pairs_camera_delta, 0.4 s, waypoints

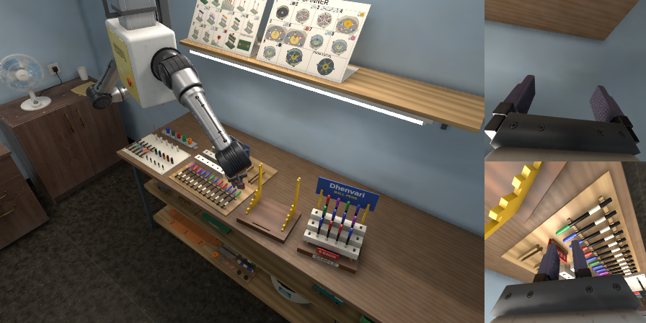R -28 103 1521, 2 69 73, -93 29 -25, 24. L -389 -421 1892, 48 20 85, -75 -41 52, 94. Base. Camera 1171, -1 -78 -63

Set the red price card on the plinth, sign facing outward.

R: position x=+6 y=-48 z=+93 rotation rx=-7.4 ry=-19.6 rz=-17.1 | L: position x=+0 y=+0 z=+0 | base forward=+0 left=+0 turn_left=+0.0
